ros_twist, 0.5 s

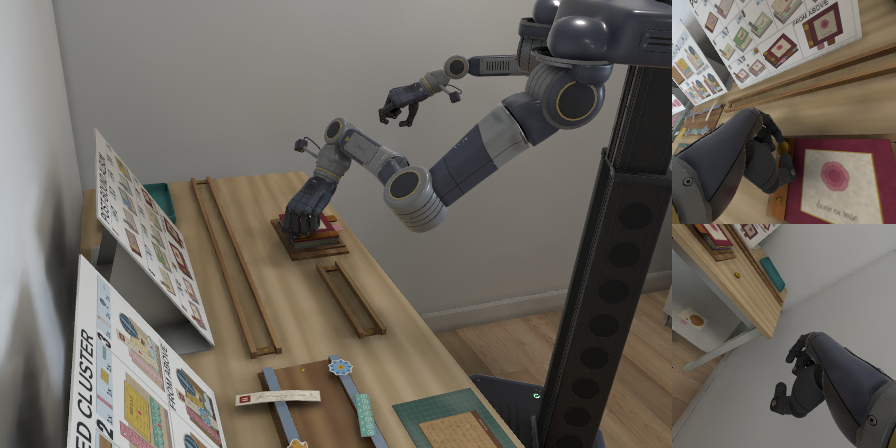R 437 -396 141, 33 -17 -93, 83 53 20, 20, tips 16 23 106, 17 72 107, 6 44 74, -10 40 66, -21 39 59. L 546 146 33, 0 0 -100, -44 -90 0, 8, tips 18 -30 106, 18 -62 107, 7 -44 71, -10 -40 64, -21 -39 57. Base. Camera 235 1258 639, 19 -88 -44, -97 -23 4

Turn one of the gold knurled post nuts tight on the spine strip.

right_twist: {linear: {x: -0.001, y: 0.001, z: 0.001}, angular: {x: 0.00, y: 0.00, z: 0.00}}
right_gripper: {position: 0.019}
right_thumb: {thumb_x: 0.000, thumb_y: 0.000, thumb_z: 0.000}
right_index: {index_x: 0.000, index_y: 0.000, index_z: 0.000}
right_middle: {middle_x: 0.000, middle_y: 0.000, middle_z: 0.000}
right_ring: {ring_x: 0.000, ring_y: 0.000, ring_z: 0.000}
right_little: {little_x: 0.000, little_y: 0.000, little_z: 0.000}
left_twist: {linear: {x: 0.004, y: -0.001, z: 0.001}, angular: {x: 0.00, y: -0.01, z: -2.03}}
left_gripper: {position: 0.000}
left_thumb: {thumb_x: 0.002, thumb_y: -0.004, thumb_z: 0.000}
left_index: {index_x: 0.002, index_y: 0.005, index_z: 0.000}
left_middle: {middle_x: 0.000, middle_y: 0.000, middle_z: -0.009}
left_ring: {ring_x: 0.000, ring_y: 0.000, ring_z: -0.008}
left_little: {little_x: 0.000, little_y: -0.001, little_z: -0.007}
cmd_vel: {linear: {x: 0.000, y: 0.000}, angular: {z: 0.000}}
